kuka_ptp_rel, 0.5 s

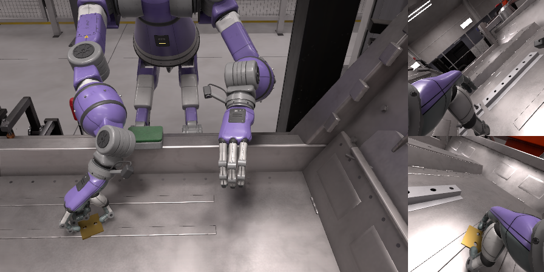R joints 112 1 -86 29 -141 72 -73, 758 -131 288, 16 8 -98, 44 -90 0, 28, tips 17 17 107, 16 76 108, 6 44 74, -10 40 66. L joints 88 25 -24 85 27 -63 8, 755 196 458, 39 1 -92, -90 21 -38, 84, tips 15 3 124, 21 -96 125, 4 -96 125, -12 -97 122. Torso joints 193. Camera 1277 127 947, -80 2 -60, 2 100 0

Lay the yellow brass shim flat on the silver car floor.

R: PTP_REL {A1 1.62, A2 2.69, A3 0.20, A4 5.83, A5 0.50, A6 3.57, A7 0.79}
R: GRIP(12.1)
R: SET_thumb({thumb_x 0.6, thumb_y 9.0, thumb_z -3.8})
R: SET_index({index_x 2.3, index_y -9.1, index_z -4.7})
R: SET_middle({middle_x 0.0, middle_y 0.1, middle_z -3.5})
R: SET_ring({ring_x 0.0, ring_y 0.0, ring_z -3.5})
L: GRIP(84.6)
